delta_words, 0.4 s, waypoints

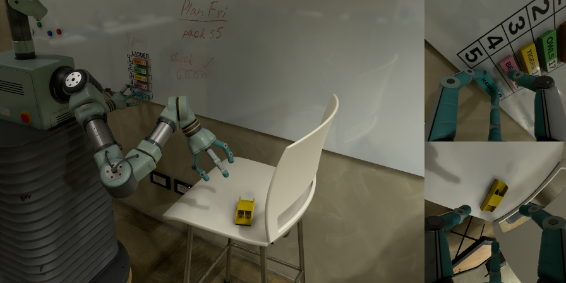R 26 660 1124, 55 82 -16, 81 -57 -14, 95, tips 0 -56 146, 48 28 146, -48 28 146. L -392 711 1996, 70 -15 70, -8 -99 -13, 50, tips 0 33 146, 29 -16 147, -28 -17 147. Base. Camera 1521, 0 44 90, 100 0 0

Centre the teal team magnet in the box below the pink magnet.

R right 0 open 1t500500500i500500500m500500500 L left 2 down 17 near 14 tipaway 1 ccw 3 tipright 2 close 1i497501499m500500500 B500500500
